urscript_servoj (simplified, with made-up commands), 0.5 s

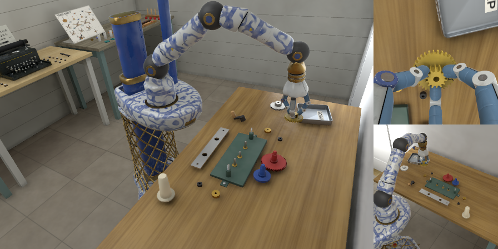R joints -30 45 2 73 1 57 37, 558 314 917, 6 7 -100, 99 -10 5, 22, tips 0 -19 146, 17 9 145, -16 9 146. Torso joints 516. Base. Camera 1027 -524 1504, -68 46 -57, 60 79 -8
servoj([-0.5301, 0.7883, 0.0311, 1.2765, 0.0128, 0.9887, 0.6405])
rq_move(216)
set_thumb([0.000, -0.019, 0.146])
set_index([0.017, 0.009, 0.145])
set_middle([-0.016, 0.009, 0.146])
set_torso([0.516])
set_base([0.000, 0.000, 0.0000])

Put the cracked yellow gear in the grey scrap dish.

servoj([-0.7130, 1.0759, -0.0265, 0.7660, 0.0234, 1.1971, 0.9754])
rq_move(243)
set_thumb([0.000, -0.010, 0.142])
set_index([0.006, 0.003, 0.140])
set_middle([-0.005, 0.003, 0.140])
set_base([0.000, 0.000, 0.0001])
